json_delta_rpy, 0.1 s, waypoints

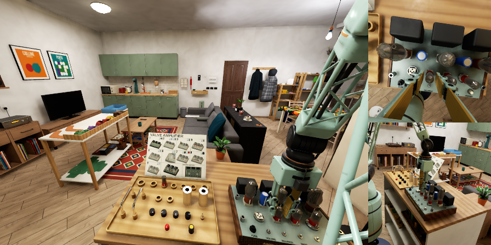R 332 -317 1006, 0 0 -100, -43 -90 0, 41. Base. Head -17 20. Camera 69 183 1545, 90 -27 -34, -29 -96 0

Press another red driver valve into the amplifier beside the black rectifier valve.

{"arm": {"position": {"x": 0.2, "y": -0.3, "z": -0.7}, "rotation": {"roll": 0.1, "pitch": 0.1, "yaw": -0.4}, "grip": 0.24}, "base": {"forward": -0.1, "left": -0.1, "turn_left": 0.1}, "head": {"pan": 0.5, "tilt": 0.0}}
